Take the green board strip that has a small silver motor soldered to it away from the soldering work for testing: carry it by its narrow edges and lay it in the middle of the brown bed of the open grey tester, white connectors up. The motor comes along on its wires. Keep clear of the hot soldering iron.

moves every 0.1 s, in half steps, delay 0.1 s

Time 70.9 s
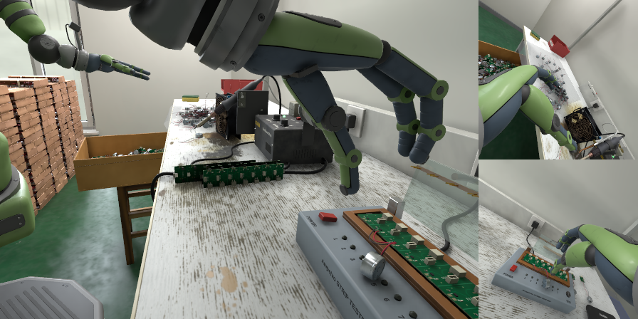C519 R529525311541591508589458517049t515534647i523600644m506598644e422424335 L423514488596529498501488401118t515527641i523390644m506390644e312424454

done
